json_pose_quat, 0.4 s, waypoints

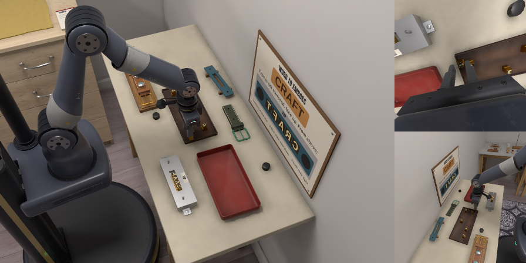R 454 -84 62, 0 0 -100, 9 100 0, 26. Base. Camera 116 -862 1117, 27 56 -78, 90 -44 0
{"arm": {"position": [0.454, -0.084, 0.062], "rotation": [0.000, -0.046, -0.999, -0.001], "gripper": 0.026}, "base": [0.000, 0.000, 0.000]}

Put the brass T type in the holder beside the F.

{"arm": {"position": [0.453, -0.084, 0.057], "rotation": [-0.002, -0.049, -0.999, 0.000]}}
